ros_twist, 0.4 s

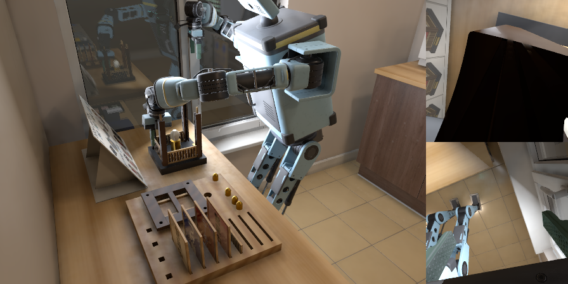R 259 -399 346, 0 0 -100, 0 -100 0, 110. L 542 -16 91, 10 2 -99, -99 -12 -10, 25. Base. Camera 673 1187 757, -26 -83 -49, -95 31 -1

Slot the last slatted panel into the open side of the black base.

right_twist: {linear: {x: 0.000, y: 0.000, z: 0.000}, angular: {x: 0.00, y: 0.00, z: 0.00}}
right_gripper: {position: 0.110}
left_twist: {linear: {x: -0.013, y: -0.002, z: 0.059}, angular: {x: 0.00, y: 0.00, z: 0.00}}
left_gripper: {position: 0.028}
cmd_vel: {linear: {x: 0.000, y: 0.000}, angular: {z: 0.000}}
